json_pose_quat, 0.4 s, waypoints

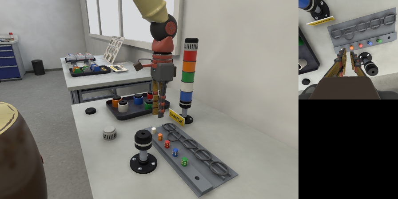R 543 -230 130, -2 1 -100, -56 -83 0, 14. Camera 93 -549 405, 71 58 -39, 64 -77 1
{"arm": {"position": [0.543, -0.230, 0.130], "rotation": [0.000, -0.956, 0.294, 0.008], "gripper": 0.014}}

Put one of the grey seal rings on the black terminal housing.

{"arm": {"position": [0.643, -0.202, 0.067], "rotation": [0.002, -0.956, 0.294, 0.003]}}
